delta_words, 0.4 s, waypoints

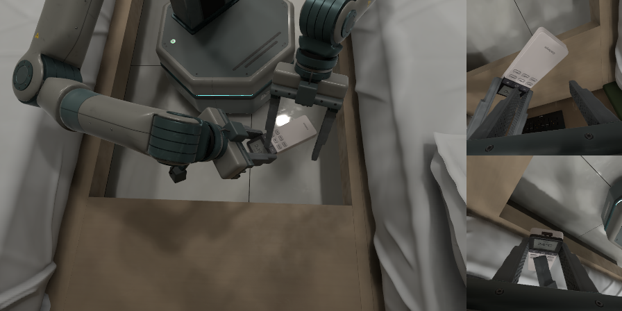R 22 625 259, 54 80 27, -44 0 90, 53. L 82 603 248, -16 85 -50, 95 0 -30, 90. Camera 849, -6 93 36, 100 7 0

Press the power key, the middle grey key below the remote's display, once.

R right 0 tipaway 0 close 11 L down 15
